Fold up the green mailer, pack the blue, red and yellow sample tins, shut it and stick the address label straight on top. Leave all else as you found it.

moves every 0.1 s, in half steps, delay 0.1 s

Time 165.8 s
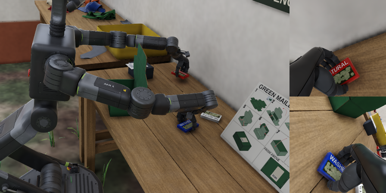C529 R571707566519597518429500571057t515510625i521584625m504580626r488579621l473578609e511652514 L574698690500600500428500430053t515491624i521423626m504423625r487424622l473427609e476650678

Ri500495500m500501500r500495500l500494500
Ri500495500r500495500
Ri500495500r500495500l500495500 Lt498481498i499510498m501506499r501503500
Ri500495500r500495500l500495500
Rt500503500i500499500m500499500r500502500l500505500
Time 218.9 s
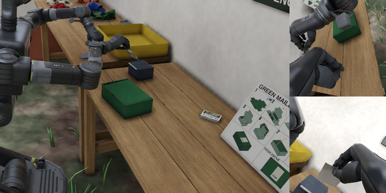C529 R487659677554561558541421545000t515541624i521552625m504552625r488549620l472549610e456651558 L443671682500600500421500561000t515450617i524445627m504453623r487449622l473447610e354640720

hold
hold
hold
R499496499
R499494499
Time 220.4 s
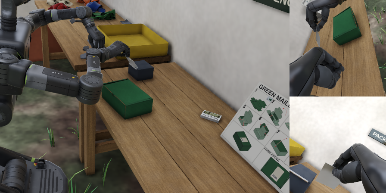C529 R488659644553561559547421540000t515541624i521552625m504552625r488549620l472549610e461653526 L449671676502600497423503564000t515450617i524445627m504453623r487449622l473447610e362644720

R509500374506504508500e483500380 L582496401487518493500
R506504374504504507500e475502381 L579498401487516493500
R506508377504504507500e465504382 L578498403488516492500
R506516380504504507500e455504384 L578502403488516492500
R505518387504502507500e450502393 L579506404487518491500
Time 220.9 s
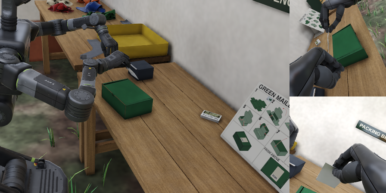C529 R491661613551562560553423535000t515541624i521552625m504552625r488549620l472549610e453654496 L470671651506599485434515574000t515450617i524446627m504453623r487449622l473447610e389653711

R503514426 L579516404486516492500
R500504470 L572522414487514493500m500498502
L546516445491510495500
R499498501500502500500
hold
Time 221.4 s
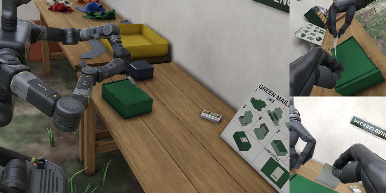C529 R491663604550562560555423534000t515541624i521552625m504552625r488549620l472549610e449654487 L485675633508597476443524579000t515451617i524446627m504453624r487449622l473447610e405660700

hold
L497498500
hold
hold
R500500500
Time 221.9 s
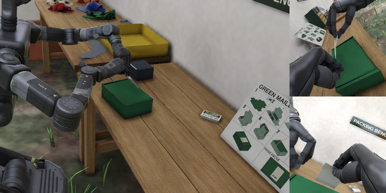C529 R491663604550562560555423533000t515541624i521552625m504552625r488549620l472549610e449654487 L484675633508597476443524579000t515451617i524446627m504453624r487449622l473447610e405660700

hold
hold
hold
R504510507500498500500
R510522512499498499500t502508497m500498499r500501501
R513530515499496499500
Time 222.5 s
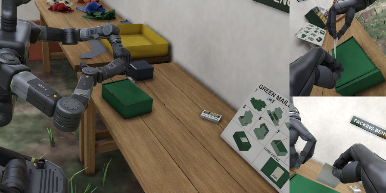C529 R493666605550562561555423534000t515541624i521552625m504552625r488549621l472549610e449656489 L484675633508597476443524579000t515451617i524446627m504453624r487449622l473447610e405660700

R512530514
R504526507
R496524499 L501500493
R483526489499500501500 L520508472
R475532482497500503500e487508485 L541520451
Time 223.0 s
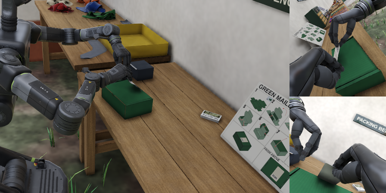C529 R493673607549563561554424535000t515541624i521552625m504553625r488550621l472549610e448661490 L486676632508597476443524579000t515451617i524446627m504453624r487449622l473447610e406660699

R474534481496500504500 L556526437
R478536482 L557526436
R481534488 L556526435e553500443
R486530492 L552526439501498499500
R489524495 L535530456
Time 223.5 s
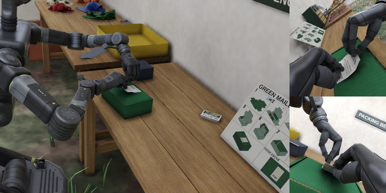C529 R488682603548565559556425537000t515541624i521552625m504553625r488550621l472549610e444665486 L500683616508597476443524579000t515451617i524446627m504453624r487449622l473447610e419661685

R493518496499500501500 L518530475
R494508497 L504528493
L499518499
L496510502
R499498501
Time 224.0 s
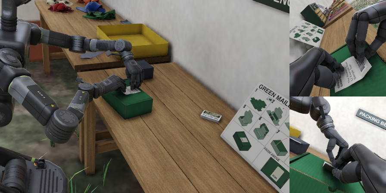C529 R487685602547565559556426537000t515541624i521552625m504553625r488550622l472549610e443666486 L503688613509597477443524578000t515451617i524446627m504453624r487449622l473447610e421663682

hold
hold
hold
Rr500498499
hold
R497496503
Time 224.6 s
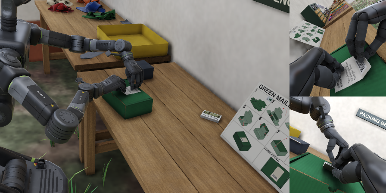C529 R487685602547565559556426537000t515541624i521552625m504553625r487550621l472549610e443666486 L503688613509597477443525579000t515451617i524446627m504454623r487449622l473447610e421663682

hold
hold
hold
Rt501504499i500496499m500499500r500499500
Rt501500500i500499500m500499500r500501500
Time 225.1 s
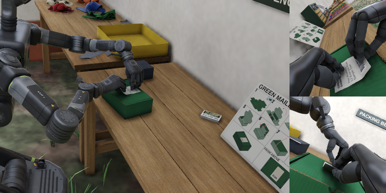C529 R487685602547565559556426537000t515541624i521552626m504553625r487549621l472549610e443666486 L503688613509597477443524579000t515451617i524446627m504454623r487449622l473447610e421663682

Rt500499500i500501500m500501500l500501500
Rt500498500i500502500m500502500r500502500l500502500
Rt500498500i500503500m500503500r500503500l500503500
Rt501497500i500504500m500504500r500503500l500504500
Rt501492500i500508500m500507500r500508500l500509500
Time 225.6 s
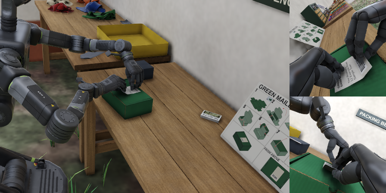C529 R487685602547565559556426537003t514538624i521555626m504556625r487553621l472552610e443666486 L503688613509597477443524579000t515451617i524446627m504454623r487449622l473447610e421663682

Rt501491500r500509500l500512500
Rt501491500r500508500
Rl500506500
R497498500t501496500 Lm499496502
Rt501498501
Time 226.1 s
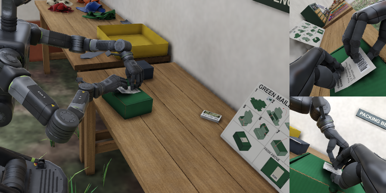C529 R487685603547565559556426537018t515528624i521561626m504561625r487562621l472564610e443666486 L503688613509597477443525579000t515451617i524446627m504454623r487449622l473447610e421663682

hold
Rt502500501
Rt502501500
R497498500t501502500
R494498497t499504500 L497508503
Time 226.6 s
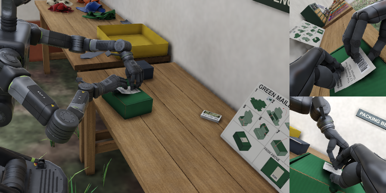C529 R487685603547565559556426537019t516528625i521561626m504561625r487562621l472564610e443666486 L503688613509597477443524579000t515451617i524446627m504453623r487449622l473447610e421663682

R490498493t499504500
R484498491 Li500501500
R481498488
R478498488e491496486
R477498487e491494483
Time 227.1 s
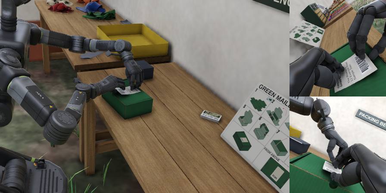C529 R483685600547565559556426537015t515531625i521561626m504561625r487562621l472564610e441666484 L503688613509597477443524579000t515451617i525446627m504453623r487449622l473447610e421663682

R484498491
Li499501500
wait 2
L497508503
R494494497501498501500t500498500i500503500m500503500r500502500l500502500
R475472480506492503500t500493500i500508500m500508500r500508500l500508500 L499500504
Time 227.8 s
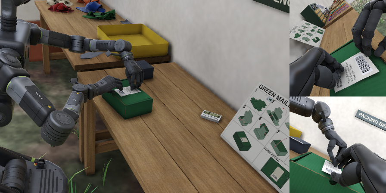C529 R481684598546565560556426537017t515531625i521563626m504563625r487563621l472565610e440666482 L503688612509597477443524579000t515451617i524446627m504453623r487449622l473447610e421663681

R456450459510486507500t500487500i500513500m500513500r500513500l500511500 L496490502501502501500
R442436445514482508500t500483500i500516500m500515500r500513501l500513500 L481490491
R436436443516480509500t500483500i500517500m500516500r500516500l500516500 L465494478
R435440444513482509500m500512500r500512500 L470508485
R440444447512482508500 L486516495
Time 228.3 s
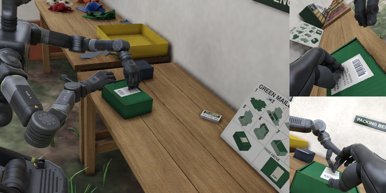C529 R467671586533561572556426537058t515511625i521584626m503583625r487583622l472586610e427656465 L498688610509597477444524579000t515451617i524446627m503453624r487449622l473447610e419664683

R462464467509488505500l500502499 L497514500m500498501
L499510501
L499500501
R500498503 L494490500
L480490489499500501500
